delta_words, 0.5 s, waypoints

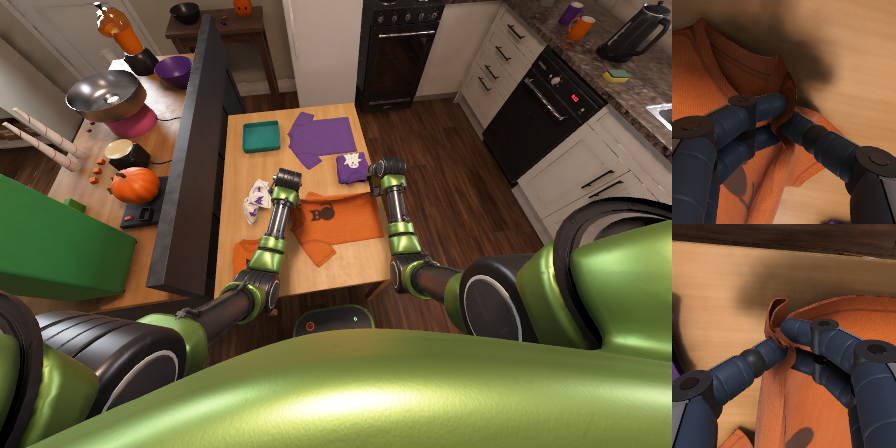R 160 810 546, 1 100 -3, 32 -3 -95, 0, tips 0 -6 142, 12 6 144, -12 7 144. L -170 811 497, 1 100 -3, -28 3 96, 0, tips 0 6 142, 12 -7 144, -12 -8 145. Base. Camera 892, 0 90 44, 100 0 0

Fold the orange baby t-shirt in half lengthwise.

R left 3 up 80 away 18 tipaway 0t500519488i500485492m500483491 L left 3 up 80 away 18 tipaway 0t500480488i500518491m500518491 B500500500
